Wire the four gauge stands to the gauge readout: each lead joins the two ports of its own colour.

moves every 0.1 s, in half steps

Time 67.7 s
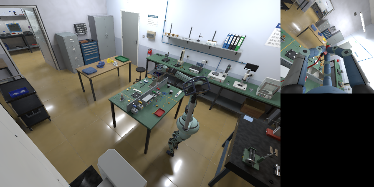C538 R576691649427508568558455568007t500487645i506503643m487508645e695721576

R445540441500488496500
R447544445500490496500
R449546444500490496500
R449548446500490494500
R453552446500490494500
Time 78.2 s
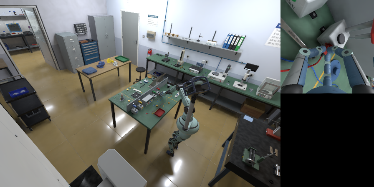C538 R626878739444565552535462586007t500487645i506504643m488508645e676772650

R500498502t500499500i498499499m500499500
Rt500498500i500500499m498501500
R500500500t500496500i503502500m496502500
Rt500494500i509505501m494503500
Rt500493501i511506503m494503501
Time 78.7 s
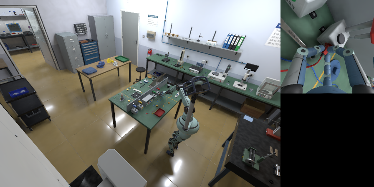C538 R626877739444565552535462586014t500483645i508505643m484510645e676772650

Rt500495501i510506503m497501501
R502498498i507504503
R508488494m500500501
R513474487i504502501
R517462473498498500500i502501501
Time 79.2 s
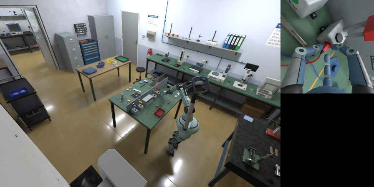C538 R629874737444565552535462586028t500478646i519511646m481511647e677769649

R514456457498494498500
R493464440496488496500
R468480425494484496500
R450494416494480494500
R444500415494478494500
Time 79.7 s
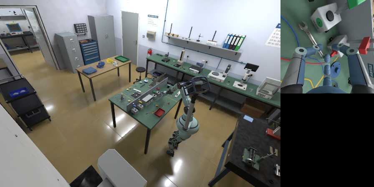C538 R622867718441569541522465591029t500478646i519511647m481511647e676757640

R444504415494476494500
R444502415494474496500
R442502415494474496500
R442504417496476494500
R442504415496474494500
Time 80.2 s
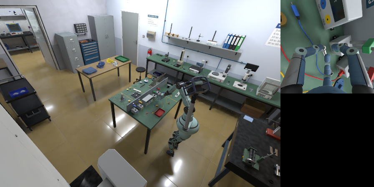C538 R607868694437574524499468595029t500478646i519511647m481511647e669752633

R442502415496472496500
R444504415496472498500
R442504417498472498500
R442502417498472496500
R442502415498472496500
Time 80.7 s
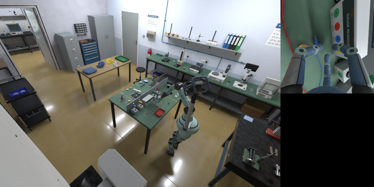C538 R591869670435576506474470592029t500478646i519511647m481511647e661750626

R442502415500472498500
R442502415500470498500
R442502415500470498500
R442504417500470500500
R442504415500470500500
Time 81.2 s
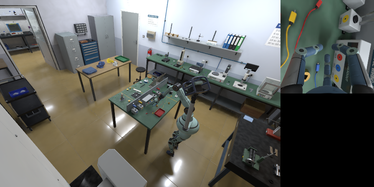C538 R575870646437577489449471581029t500478646i519511647m481511647e653751619

R442504415502470500500
R442504417502470500500
R444510417502470500500
R450522426502470500500
R457532438502474500500
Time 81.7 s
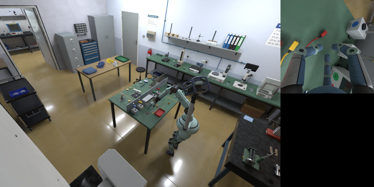C538 R561873624443578474429469563029t500478646i519511647m481511647e643755612

R468532458502480498500
R481526473502486498500
R491514488
hold
R500500500
hold
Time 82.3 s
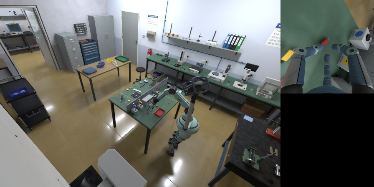C538 R557878619446579471424469557029t500478646i519511647m481511647e637759611

R500502498
R496508494
R491518488
R485526485
R483528483
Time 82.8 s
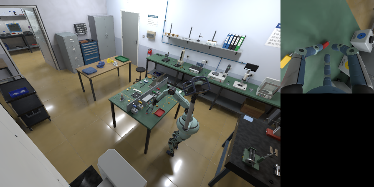C538 R555882616446579470424470557029t500478646i519511647m481511647e635762611

R487524487
R492518492
R496516496
R496516496
R496510498
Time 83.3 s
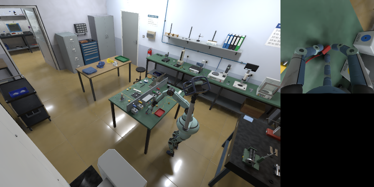C538 R553886615446579470424469557028t500479646i519511647m481511647e632766610

Rt500498501m499500500
hold
Rt500497502
Rt500498501i499499499m500499500
R498506500t500501500i494497498m505496498
R498508500t500503499i492495497m507495497
Rt500503499
R498506502t500502500
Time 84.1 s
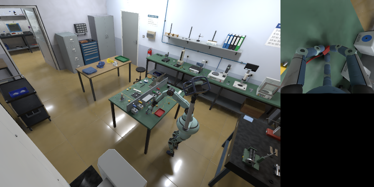C538 R553887614446579470424470557015t500483644i513507644m487508644e632766611

Ri498499499m503498499
R498504500
Ri498499499
R500506500496498506500t500501500
R502506502489498519500i499499500
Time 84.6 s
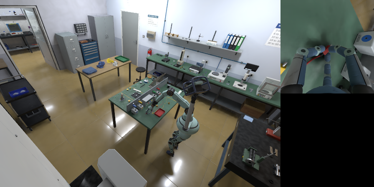C538 R553887614445578469424469557012t500485644i511506643m488508644e632767611

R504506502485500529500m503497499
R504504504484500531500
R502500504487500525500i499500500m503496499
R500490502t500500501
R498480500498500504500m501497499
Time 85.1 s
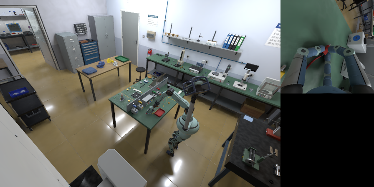C538 R554886615431561461431461561011t500484645i510506643m489508645e632771617

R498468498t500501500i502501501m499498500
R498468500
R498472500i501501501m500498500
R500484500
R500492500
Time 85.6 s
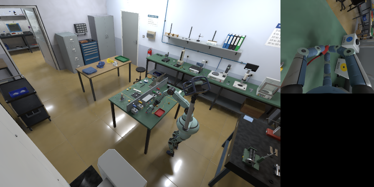C538 R553879615431560461431460561013t500484645i511507644m487507645e635766616

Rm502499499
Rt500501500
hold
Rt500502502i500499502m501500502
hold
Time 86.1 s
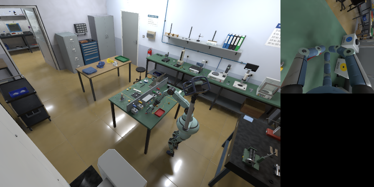C538 R553879615431560461431460561011t500485646i511507645m489506645e635766616

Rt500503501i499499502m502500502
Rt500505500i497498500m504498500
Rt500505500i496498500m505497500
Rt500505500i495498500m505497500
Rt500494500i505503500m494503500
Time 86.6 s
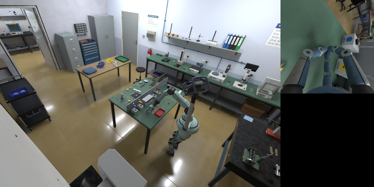C538 R553879615431560461431460561001t500491647i508505647m493504647e635766616

R506498504504500494500t500487500i511507500m488507500
R512496507505500486500t500487500
R516492509509500478500m492505500
R521492511513500475500i504502500
R519492511515500477500
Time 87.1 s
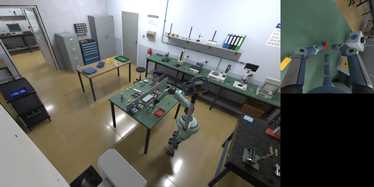C538 R557878617440572465426467559028t500478647i519511647m481511647e637761613

R514494507513500483500
R506496504507500490500
hold
hold
hold
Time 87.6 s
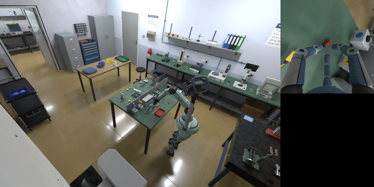C538 R559878618446579470423470557029t500478647i520511647m481511647e638758611

R492508496500502500500
R482518493
R474526491500502500500
R470528491500502502500
R478526493
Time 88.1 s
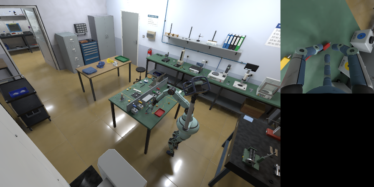C538 R554883616446579471424469558029t500478647i520511647m481511647e634763610

R486520497500502500500
R492518496
R494516496
R498510498
hold
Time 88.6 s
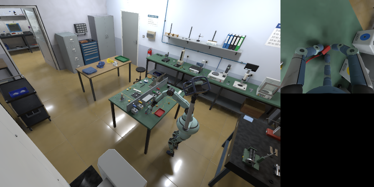C538 R552886615445579471425469558027t500480646i520511647m481512647e631767610

Rt500497501
hold
Rt500499501i499500500m500499500
Rt500503499i495497498m505496498
R498508500t500504499i493496497m507495497
hold
Rt500502500i496497499
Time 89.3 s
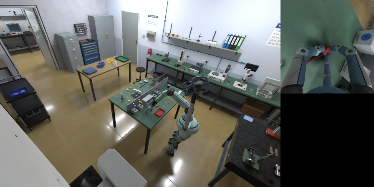C538 R551887615446579471425470559016t500484644i514508644m486508644e631767611

R500504502m503498499
Rt500501500i498499500
R500504500500500502500t500501500
R502504500495500512500
R504504502487500525500m503497499
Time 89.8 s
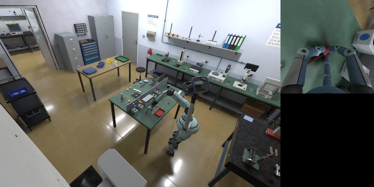C538 R552887615441574469427467559012t500486644i511507644m487509645e631768612

R504504504484500531500i499499500
R504502504485500531500
R502494502491500518500t500501500
R500486500496500508500t500502500m503496499
R498474500m501497499
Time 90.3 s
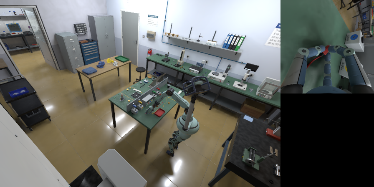C538 R552885615429560463433460563012t500485645i510506644m488508645e632772617

R498466500t500501500i502501501m500498500
R498468500
R500478498t500502500i501501501
hold
R500496500m501497499
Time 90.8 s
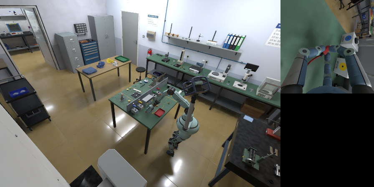C538 R552879615429560463433460563013t500485646i512507645m487508646e634767615

Rm502497499
Rt500503499i499499500
R500500502500502500500t500504498i497498499m504496498
R505494512500510500500t500506497i494497497m507495496
R511484523498518502500t500507497i494497497m508494496
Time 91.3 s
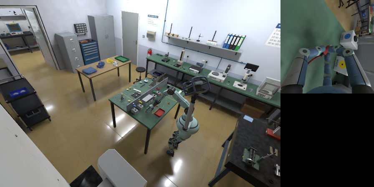C538 R552878616428560465435460565010t500486646i509505644m487508646e635766615

R520476533498528502500
R522474543498534502500
R524476545500536502500m506492496
R524478547500538500500t500508497i498498499m508491495
R526480549500538500500t500509495i496497497m510490493
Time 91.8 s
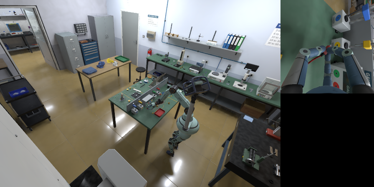C538 R557872628420558488459460582007t500487646i506503642m488508645e641758614

R526484549502538500500t500510495i495497497m511489493
R524490549502538498500i496498498
R522494547500536498500t500511494m512488491
R524502549500536496500t500512493i496498497m514486489
R525508553500536496500t500511494i498499499m512487491
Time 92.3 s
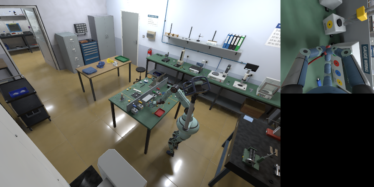C538 R564870643421559515488460591004t500487645i504502641m489508645e644753612

R525512553500538496500i498500499
R523518555500538494500t500512493i496499498m514486489
R521522555500538494500t500514492i494498497m516485488
R521526555498536494500m517484487
R516524545498530496500t500514492
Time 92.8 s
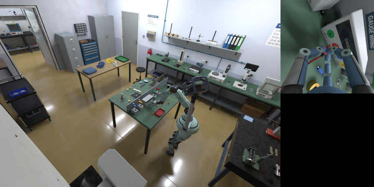C538 R571876660435564541520462590004t500488645i503502641m489508645e642756613

R512520533500522498500m517483487
R505510518500512498500t500512493i497500499m513485489
Rt500510495i501501501m510486491
hold
R500500500i501501501
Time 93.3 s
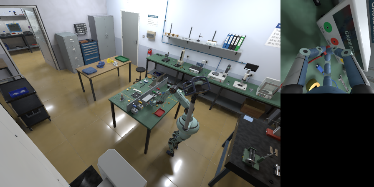C538 R572877663439564546526462589005t500487645i504503642m489508645e641758614

Rt500511494
R498500502
R492500506500504500500
R487498513500506500500
R485496515502506502500
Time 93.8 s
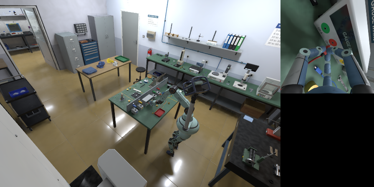C538 R570877665440564548529462588005t500487645i504503642m488508645e640759614

R485498513
R487500511500502500500
R488500509i501501501m511485491
R490500508
R490500508t500512494i496497497m511487492
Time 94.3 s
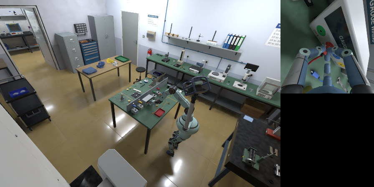C538 R567877668441564549530462587006t500487645i505504643m488507645e639760615

R492500506t500513493i494495495m513486491
Rt500515492i492494494m515485489
Rt500516491i494496496m516483487
hold
R494502504i495498497m517483486
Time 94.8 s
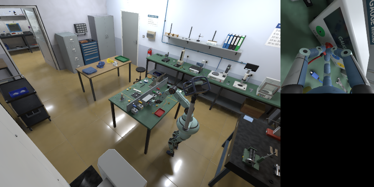C538 R567877668441564549530462587004t500487645i502502640m488506645e639760615

R492502508
R489504511
hold
Ri497499499m517484487
R496502504
R498502502
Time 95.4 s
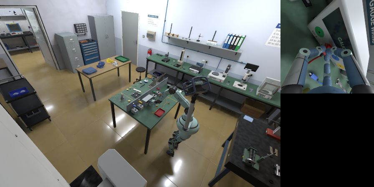C538 R566877669441564549530462587004t500487645i502502640m488506645e639761615

R500500500
R502500498
R502500498
Rt500512493i503503503m512487491
hold
Ri504504503m512486490
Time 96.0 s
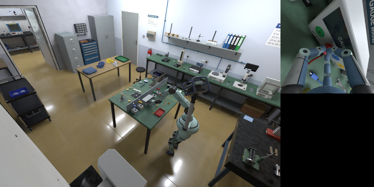C538 R566877668440564549530461587005t500487645i504503642m488507645e639761615

Rt500514492i494496495m514486490
Rt500509496i497497497m509491495
R500498500t500503499i499499500m503497499
Rt500499500i503502502m499500500
Rt500497499i505503502m497501499
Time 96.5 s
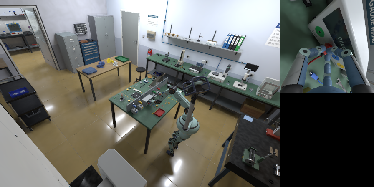C538 R566877668441564549530461587006t500486646i504503642m487508646e639761615

Rt500495499i506504501m496502499
Rt500492500i511506502m494503500
Rt500494501i511505503
Ri509504503m497501501
R502498500t500499501i507503503
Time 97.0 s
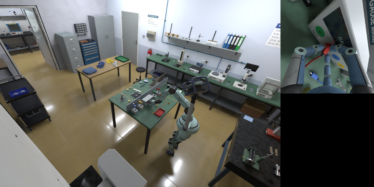C538 R567877668440564549530461587024t500478646i514509645m481511646e639761615

R504492498i507503503
R508486494i507504503
R519470485500498496500i506503502
R531458476502494490500i502501500
R537460476503488480500i499500499
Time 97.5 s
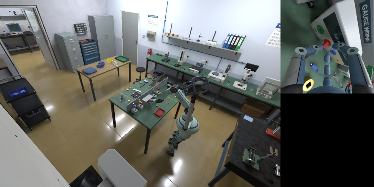C538 R572870664442566548525459588030t500478646i521512647m481511646e643754612

R537474482503482472500i498499499
R533486488501478470500
R530494491501478470500
R528498493499476470500
R526498495497474472500
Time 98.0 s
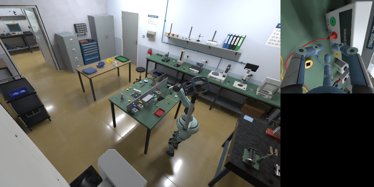C538 R580867661452579539498455589029t500478646i520511647m481511646e650746609

R526500497495472472500
R526502497495472472500
R526502495493470476500
R526500495489468479500
R526500495487468481500
